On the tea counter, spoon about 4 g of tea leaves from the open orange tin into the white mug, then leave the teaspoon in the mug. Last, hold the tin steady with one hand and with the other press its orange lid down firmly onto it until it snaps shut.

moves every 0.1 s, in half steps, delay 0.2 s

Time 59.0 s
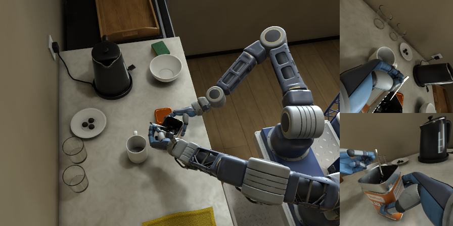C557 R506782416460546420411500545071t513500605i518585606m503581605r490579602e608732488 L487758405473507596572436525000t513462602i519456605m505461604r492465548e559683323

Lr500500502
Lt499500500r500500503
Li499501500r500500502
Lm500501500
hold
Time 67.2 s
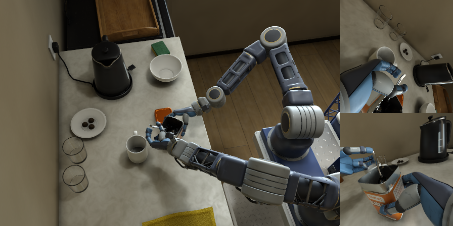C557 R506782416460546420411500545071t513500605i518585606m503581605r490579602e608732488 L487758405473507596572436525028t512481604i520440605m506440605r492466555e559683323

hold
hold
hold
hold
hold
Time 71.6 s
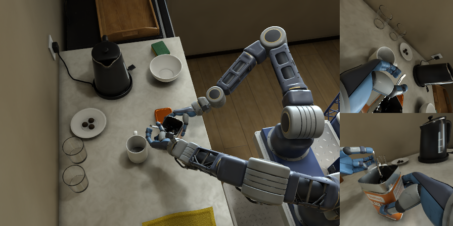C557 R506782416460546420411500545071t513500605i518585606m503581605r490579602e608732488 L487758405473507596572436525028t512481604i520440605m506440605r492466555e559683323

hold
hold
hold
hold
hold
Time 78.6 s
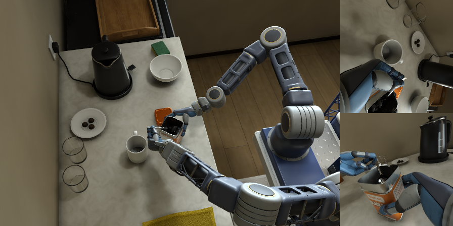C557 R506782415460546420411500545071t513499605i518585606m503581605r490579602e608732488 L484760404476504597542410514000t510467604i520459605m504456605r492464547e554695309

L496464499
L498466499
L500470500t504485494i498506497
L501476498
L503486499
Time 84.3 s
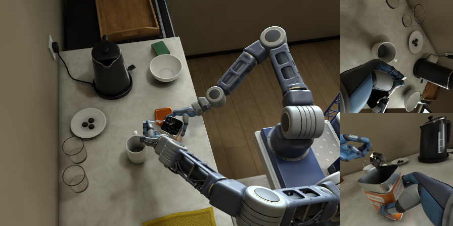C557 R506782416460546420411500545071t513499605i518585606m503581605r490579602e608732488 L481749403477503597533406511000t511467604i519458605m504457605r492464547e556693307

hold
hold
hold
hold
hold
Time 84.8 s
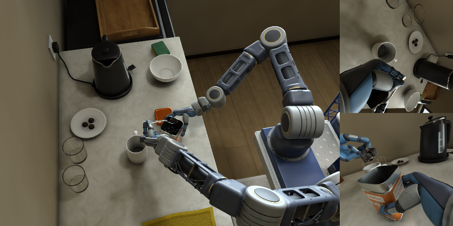C557 R506782416460546420411500545071t513499605i518585606m503581605r490579602e608732488 L481749403477503597533406511000t512467604i519457606m502458604r492464547e556693307

hold
hold
L504498500494500504500
L506496500487500510500
L512494503482498519500t502484494i498510496
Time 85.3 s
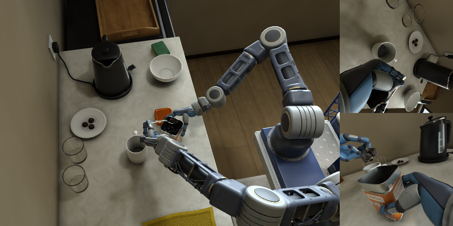C557 R506782416460546420411500545071t513499605i518585606m503581605r490579602e608732488 L481749403477503597533406511000t512467604i519457606m502458604r492464547e556693307

L514494503479496526500
L516490504479498531500
L516488504483498532500
L517488505485498533500
L519488505487500534500e536456568
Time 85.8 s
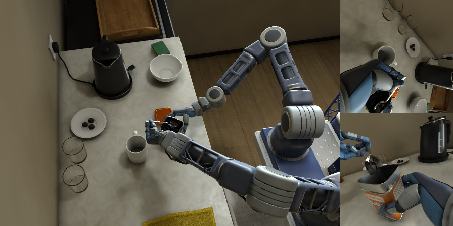C557 R506782415460546420411500545071t513499605i518585606m503581605r490579602e608732488 L484749404474513596549416525000t511467604i519458605m502458604r492464547e562681318

L519488505489500534500
L521488506489500534500
L521492506489500534500
L519498505489500534500
L517508505489500532500
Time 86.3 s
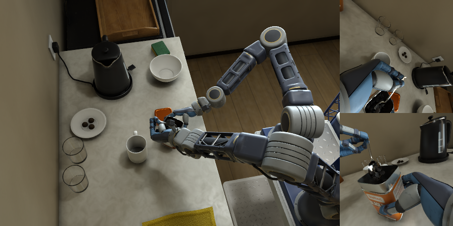C557 R506782415460546420411500545071t513499605i518585606m503581605r490579602e608732488 L488746405469515594571439534000t511468604i519458605m502458604r492464547e571670334

L517516505490500531500
L514522503492498520500
L508526501496498511500
L504528500t502484493m503507496
L501528498
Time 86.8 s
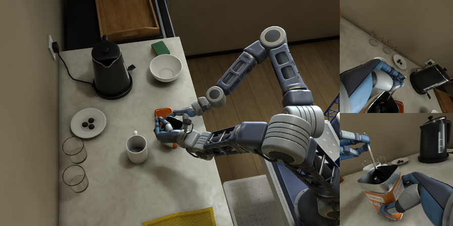C557 R506782416460546420411500545071t513499605i518584606m503581605r490579602e608732488 L492749406464515592585464539000t511468604i519458605m502458604r492464547e572671345

L503526499
L503526499501500496500t501484494m500504498
L504526500505500487500m499503499
L506524500508500480500
L508518501508500473500
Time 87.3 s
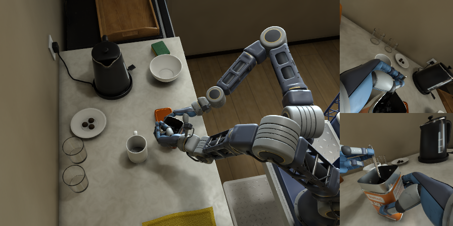C557 R506782416460546420411500545071t513499605i518584606m503581605r490579602e608732488 L492757407464515592585464539000t512468604i519458606m506458604r492464547e567675346

L510514502510502469500
L508506501511502466500t501484494m499506497
L506502500512500464500
L496500499511500466500
L487500495511500466500t503484494m500508496
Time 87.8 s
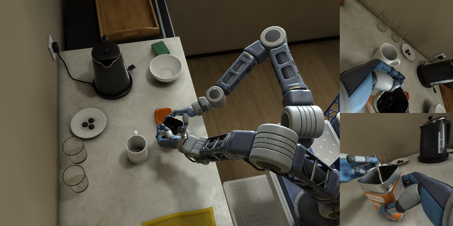C557 R506782416460546420411500545071t513499605i518584606m503581605r490579602e608732488 L494762407468515594573441534000t511467604i519458605m505456606r492464547e565676340

L480498490511500466500
L478496489511500466500
L476496490511500466500i499507497
L474496490513500466500
L475494488513500466500
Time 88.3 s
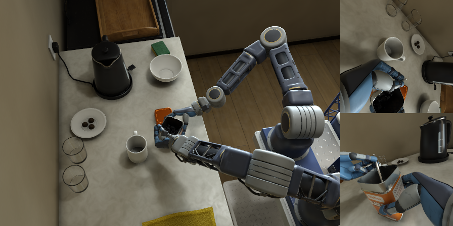C557 R506781415460546420411500545071t514499605i518584606m503581605r490579602e608731488 L490762406473515595550418527000t510467604i519460605m506456606r492464547e560681325

L477490489511500468500e476558447
L481484493509500471500e480548462
L483478493510500476500t504483494i497508497e486536475
L489470496507500483500
L494466498504500489500
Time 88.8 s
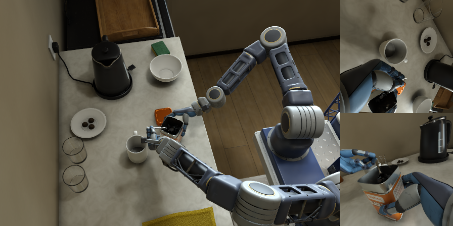C557 R506782416460546420411500545071t513499605i518584606m504581605r490579602e608732488 L483760404477513596523405519000t510467604i520460605m506456606r492464547e553695310

L498464499
L499468497t505484493i497507497m498509495
L500472500
L500478500
L503486499
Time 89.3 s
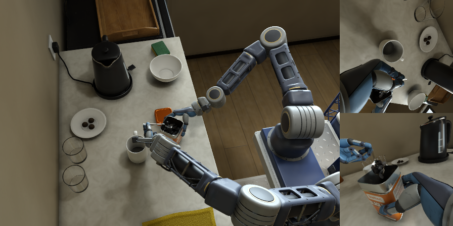C557 R506782416460546420411500545071t513499605i518584606m504581605r490579602e608732488 L481752403478512597514402515000t510467605i520460605m506455606r492464547e554696309

hold
Lt506484494i498507497m500510495
L502498501
hold
hold
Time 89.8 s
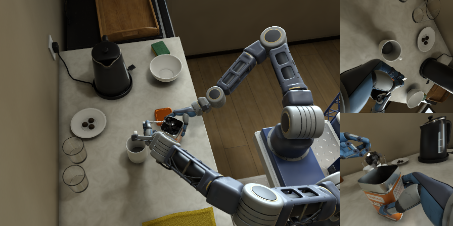C557 R506782416460546420411500545071t513499605i518584606m504581605r490579602e608732488 L481749403478512597514402515000t511467604i520459605m505456606r492464547e554694309

hold
hold
hold
hold
L499500497503500497500
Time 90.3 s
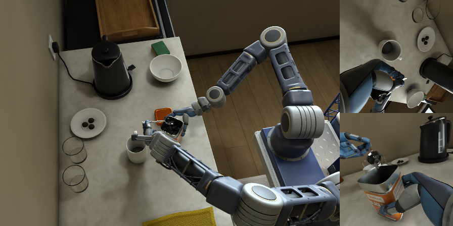C557 R506782416460546420411500545071t513499605i518584606m504581605r490579602e608732488 L481749403478512597514402515000t512467604i520459605m506456606r492464547e554694309

L493504495507502492500
L488508491511502487500
L487510490515500484500
L484508487515498484500
L479504481513496484500
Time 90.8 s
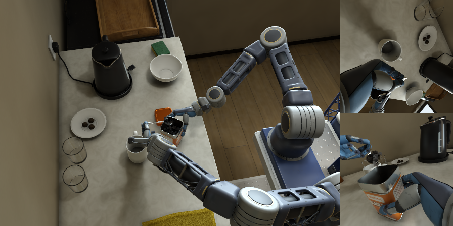C557 R506782416460546420411500545071t513499605i518584606m504581605r490579602e608732488 L479750402480509598509401511000t512467604i520459605m506456606r492464547e552699307

L473498475510492487500
L470494471506490491500t506483493m498510494
L469494469502490494500e498512495
L469494470501490496500e497512497
L467496470501490498500e496512499
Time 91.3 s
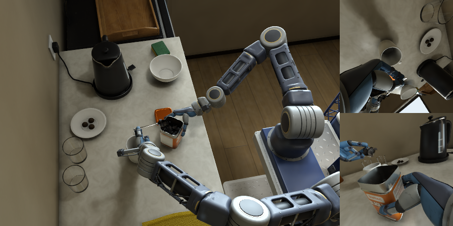C557 R506782416460546420411500545071t513499605i518584606m504581605r490579602e608732488 L473751397475502597496400501000t512467604i520459605m506456606r492464547e550707305

L468500472500490500500
L469502470500490500500
L468502472500490500500
L466506472500490500500
L468508472500490500500
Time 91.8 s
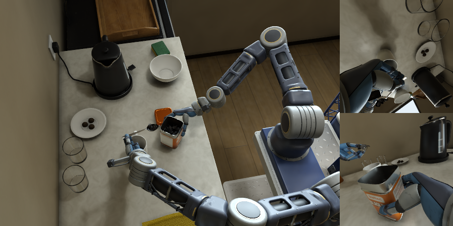C557 R506782416460546420411500545071t513499605i518584606m504581605r490579602e608732488 L463751389467502594494400500000t512467604i520458605m504457605r492464547e548710305

L470514473500492500500
L471518476500492500500
L476520480500494500500
L479520483500494500500
L484518485
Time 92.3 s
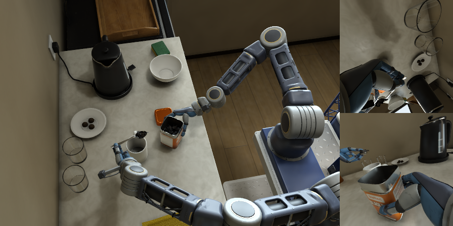C557 R506782416460546420411500545071t513499605i518584606m504581605r490579602e608732488 L454755382459502591494400499000t512467604i520458605m504457605r492464547e547714306

L489514489499496502500
L496506494
hold
hold
L502498501
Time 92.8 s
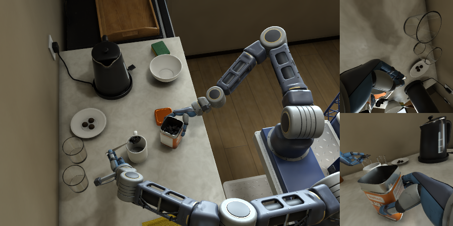C557 R506782416460546420411500545071t513499605i518584606m504581605r490579602e608732488 L449759379456502590495400500000t512467604i520458605m504457605r492464547e545718307

hold
hold
hold
hold
hold
